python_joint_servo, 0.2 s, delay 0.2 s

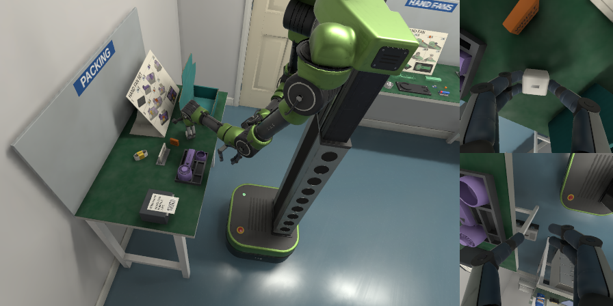R joints -63 -25 113 -46 -48 -107, 292 44 66, 21 27 -94, -94 -20 -27, 39, tips 0 -28 145, 12 27 146, -12 27 147. L joints -35 18 69 21 -52 145, 521 -120 38, 0 0 -100, 48 -88 0, 36, tips 0 25 145, 12 -28 147, -12 -28 146. Torso joints 722. Base. Camera 266 826 1083, 2 -63 -78, -99 -12 8
right.servo_j([-1.102, -0.439, 1.969, -0.798, -0.843, -1.861])
right.gripper.move(0.039)
right.move_thumb(0.000, -0.028, 0.145)
right.move_index(0.012, 0.027, 0.146)
right.move_middle(-0.012, 0.027, 0.147)
left.servo_j([-0.603, 0.316, 1.197, 0.375, -0.901, 2.530])
left.gripper.move(0.036)
left.move_thumb(0.000, 0.025, 0.145)
left.move_index(0.012, -0.028, 0.147)
left.move_middle(-0.012, -0.028, 0.146)
torso.move(0.722)
base.move(0.000, 0.000, 0.000)

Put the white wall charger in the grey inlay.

right.servo_j([-1.102, -0.439, 1.969, -0.798, -0.844, -1.861])
right.gripper.move(0.038)
left.servo_j([-0.552, 0.234, 1.423, 0.397, -1.090, 2.496])
left.gripper.move(0.021)
left.move_thumb(0.000, 0.010, 0.140)
left.move_index(0.012, -0.014, 0.142)
left.move_middle(-0.012, -0.015, 0.144)
